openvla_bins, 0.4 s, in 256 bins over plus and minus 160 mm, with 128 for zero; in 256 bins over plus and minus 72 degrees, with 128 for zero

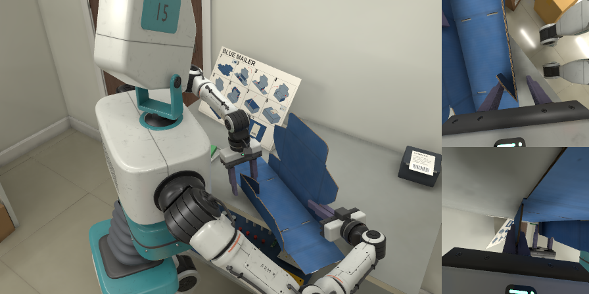R 293 181 1242, -40 -29 87, -91 26 -33, 2. L 81 138 1326, 12 84 53, -91 31 -28, 62. Base. Camera 951, 1 -79 -61

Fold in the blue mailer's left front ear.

128 128 128 128 128 128 0 118 138 116 128 128 128 124 128 128 128
